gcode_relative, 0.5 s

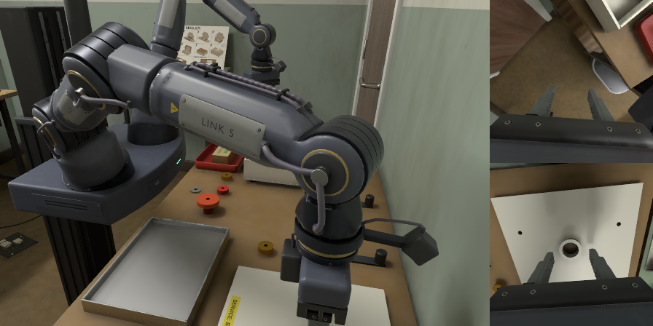R 594 -494 902, 0 0 -100, 0 -100 0, 60. L 381 288 942, 0 0 -100, -72 -70 0, 56. Base. Camera 572 -795 1254, -20 88 -43, 97 22 1

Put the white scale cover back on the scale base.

T1 G91 G1 X0.6 Y1.3 Z0.6
